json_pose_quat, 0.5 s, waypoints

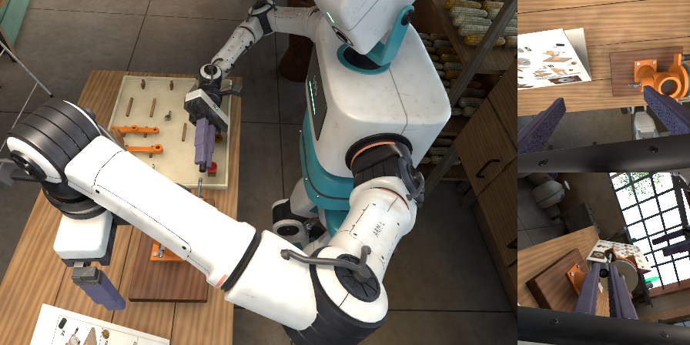R 382 47 158, 1 99 -13, 50 10 86, 14. L 471 350 311, 0 0 -100, 4 -100 0, 128. Base. Camera 305 577 835, -6 -59 -80, -100 2 6
{"right": {"position": [0.382, 0.047, 0.158], "rotation": [0.169, -0.199, -0.724, -0.639], "gripper": 0.014}, "left": {"position": [0.471, 0.350, 0.311], "rotation": [0.001, -1.000, -0.020, 0.002], "gripper": 0.128}, "base": [0.000, 0.000, 0.000]}

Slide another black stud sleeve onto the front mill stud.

{"right": {"position": [0.383, 0.063, 0.159], "rotation": [0.179, -0.191, -0.681, -0.684], "gripper": 0.000}, "left": {"position": [0.470, 0.350, 0.311], "rotation": [-0.003, -1.000, -0.020, 0.001]}}
